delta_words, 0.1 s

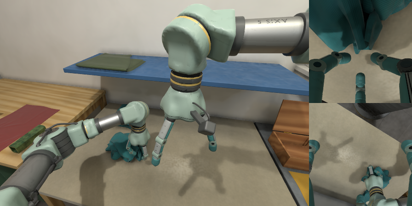R 60 272 262, 0 100 0, -97 0 25, 142, tips 0 -82 147, 71 41 147, -71 41 147. L -65 556 454, 0 100 1, 49 -1 87, 39, tips 0 28 147, 24 -14 147, -24 -14 147. Base. Head 14 32. Camera 618, 0 53 85, 100 0 0

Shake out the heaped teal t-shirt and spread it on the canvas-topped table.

R tipaway 0 L down 7 cw 2i500500500m500500500 B500500500
